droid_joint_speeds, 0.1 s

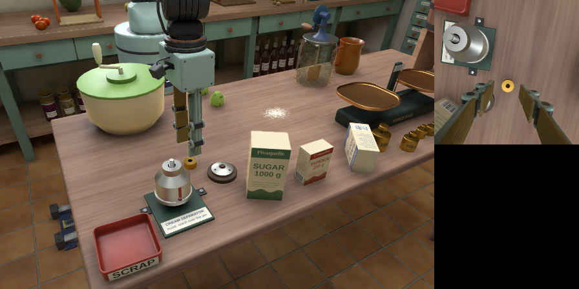R joints 12 42 104 -1 34 -103, 787 -164 89, 1 -1 -100, -100 -4 -1, 59. Torso joints 149. Camera 1420 -435 555, -72 40 -57, 48 88 2

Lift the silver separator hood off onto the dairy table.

[0.07, -0.04, -0.30, 0.02, 0.35, 1.14, 0.66, 0.000]
